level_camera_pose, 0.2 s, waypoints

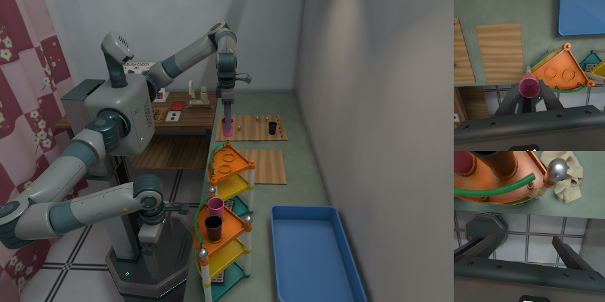R -212 775 545, 0 100 0, -14 0 -99, 128. L -11 635 1088, 0 100 1, 5 1 -100, 52. Base. Camera 1031, -1 59 81, 100 2 0
R447694386500600500486500401128 L497659522500600501505501400052 B500500500

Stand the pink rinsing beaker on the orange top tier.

L498664500500600500504500400050
